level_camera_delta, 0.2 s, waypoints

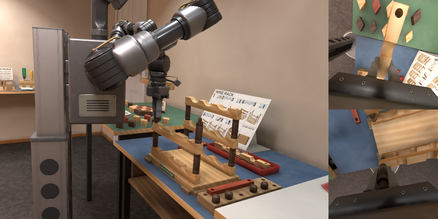R -21 232 1107, 0 100 0, 49 0 -87, 22. L -54 133 1450, 0 100 0, 87 0 49, 24. Base. Camera 439, 1 19 98, 100 -5 0

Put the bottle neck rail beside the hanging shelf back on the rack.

R500501500500500500478 L500499500500500500476
